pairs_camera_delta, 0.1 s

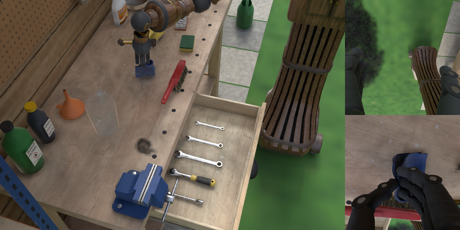R -128 -231 1552, -4 51 86, -8 -86 51, 1, tips 0 -16 145, 23 0 145, 0 2 147, -23 -2 145. L 901 -136 1200, 5 62 78, -95 -22 23, 126, tips 0 76 145, 23 -74 147, 0 -74 147, -23 -74 147. Camera 1350, -5 -62 -78

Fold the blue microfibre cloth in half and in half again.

R: position x=+2 y=+24 z=+2 rotation rx=+0.9 ry=+1.3 rz=-0.4 grip=-1 thumb thumb_x=+0 thumb_y=+3 thumb_z=-1 index index_x=+0 index_y=+1 index_z=+0 middle middle_x=+0 middle_y=-5 middle_z=-2 ring ring_x=+0 ring_y=+1 ring_z=+0 | L: position x=+0 y=+0 z=+0
